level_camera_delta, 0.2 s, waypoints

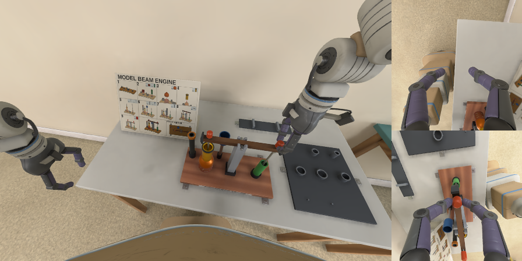R 246 351 231, 0 100 -2, -33 -1 -94, 16, tips 0 -16 145, 0 17 146. L -373 433 173, 0 100 0, 8 0 100, 47, tips 0 32 146, 0 -31 147. Base. Head 0 52. Camera 1385, 0 79 62, 100 0 0

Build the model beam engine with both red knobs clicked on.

R500488500500500500534t500479500i500520500 L500500500t500500500i500499500 B500500500 E499500
